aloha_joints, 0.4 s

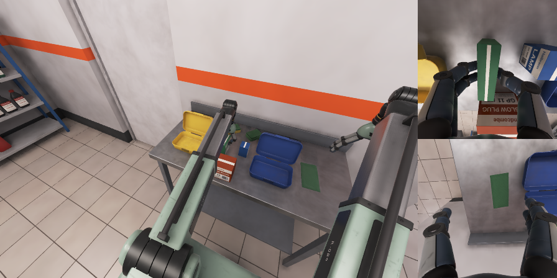R joints 13 110 254 0 -110 -103, 665 -313 252, 0 0 -100, 0 100 0, 126, tips 0 -75 146, 12 74 147, -12 74 147. L joints 5 95 215 0 -95 85, 680 230 74, 0 0 -100, 0 -100 0, 24, tips 0 20 145, 12 -20 146, -12 -20 146. Torso joints 654. Camera 35 35 729, 66 31 -69, 43 -90 0
[0.095, 1.658, 0.215, 0.000, -1.658, 1.476, 0.19, 0.000, 0.020, 0.145, 0.012, -0.020, 0.146, -0.012, -0.020, 0.146, 0.228, 1.925, 0.254, 0.000, -1.925, -1.799, 1.00, 0.000, -0.075, 0.146, 0.012, 0.074, 0.147, -0.012, 0.074, 0.147, 0.654]

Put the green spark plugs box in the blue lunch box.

[0.086, 1.735, 0.220, -0.001, -1.736, 1.459, 0.07, 0.000, -0.005, 0.133, 0.012, 0.001, 0.138, -0.012, 0.001, 0.138, 0.229, 1.925, 0.253, 0.000, -1.925, -1.800, 1.00, 0.000, -0.075, 0.146, 0.012, 0.074, 0.147, -0.012, 0.074, 0.147, 0.654]
